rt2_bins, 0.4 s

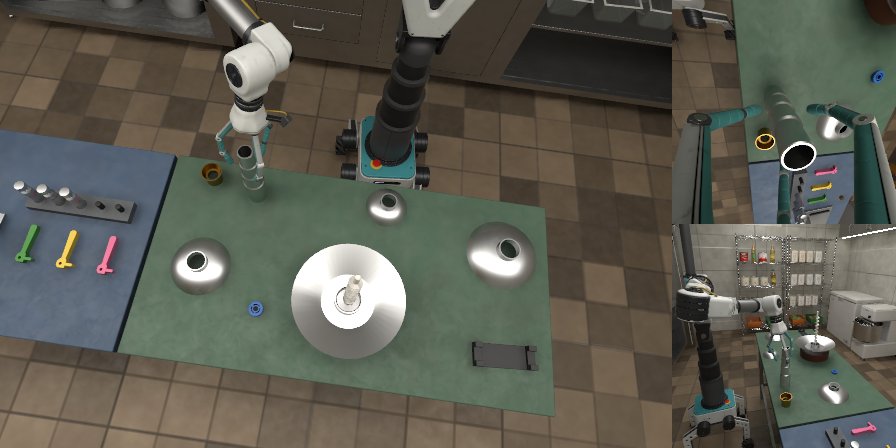R 408 -453 177, 18 -12 -98, 82 -54 22, 79, tips 0 -46 200, 40 23 200, -40 23 200. Base. Camera 913 -261 1105, -35 3 -93, -3 100 5

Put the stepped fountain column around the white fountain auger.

0 128 128 128 128 128 128 162 128 133 128 124 125 128 133 125 128 128 128 128
